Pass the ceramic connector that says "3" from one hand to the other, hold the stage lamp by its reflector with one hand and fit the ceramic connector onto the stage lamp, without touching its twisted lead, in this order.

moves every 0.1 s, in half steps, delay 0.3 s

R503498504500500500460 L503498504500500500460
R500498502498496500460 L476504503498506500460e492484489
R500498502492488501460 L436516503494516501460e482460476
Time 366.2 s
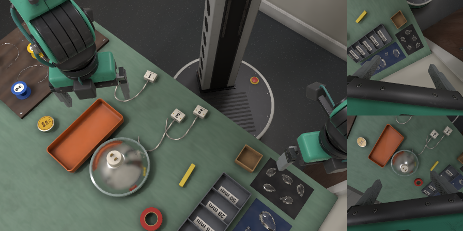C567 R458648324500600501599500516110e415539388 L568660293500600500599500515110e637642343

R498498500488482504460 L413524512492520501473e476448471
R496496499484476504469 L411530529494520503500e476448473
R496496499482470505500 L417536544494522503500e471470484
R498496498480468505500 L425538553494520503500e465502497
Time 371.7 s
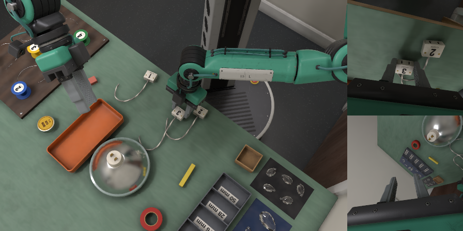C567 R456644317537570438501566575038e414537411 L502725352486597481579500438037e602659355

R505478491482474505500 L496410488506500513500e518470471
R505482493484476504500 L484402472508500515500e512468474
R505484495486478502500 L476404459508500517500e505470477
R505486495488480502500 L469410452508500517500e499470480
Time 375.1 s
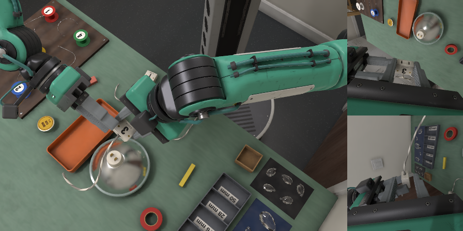C567 R470642304572551452454586522038e407551395 L475644306442581503566550444037e591623338

hold
hold
R503496504500500500463
hold
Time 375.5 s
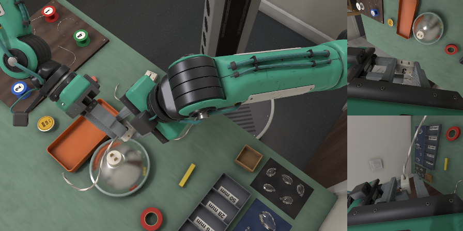C567 R473643302572551452454586522038e406553394 L475644306442581503566550444037e591623338

hold
hold
hold
hold
L503498504500500500521
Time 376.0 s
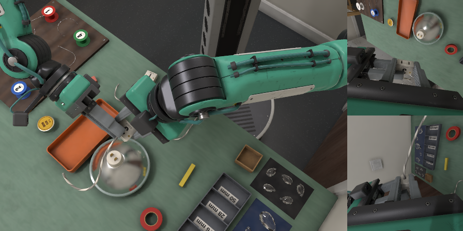C567 R473643302572551452454586522017e406553394 L475644306442581503566550444037e591623338

hold
hold
hold
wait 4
L508488503
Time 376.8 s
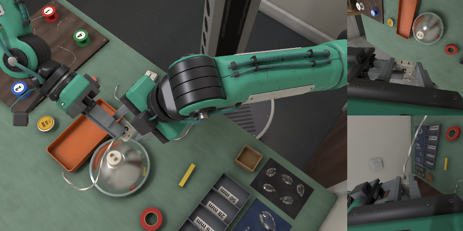C567 R473643302572551452454586522017e406553394 L475644306442581503566550445058e591623338

L520470501
R501496504496500503500e500500498 L529460502504500501500
R499492504489498506500e497504507 L525464505511498505500
R495488505483496508500 L517468506520496509500
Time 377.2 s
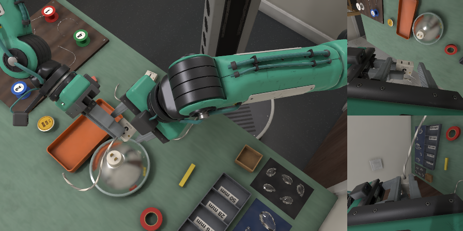C567 R473643302572551452454586522017e406553394 L476643306442581503567550444058e592622337

R493488505481494509500 L511474505528496512500
R493488505481494509500 L508476501534494511540
R493488505481494509500 L508476497536494511540e492502503
R495486507481496509500 L505474495534494511540e499486496
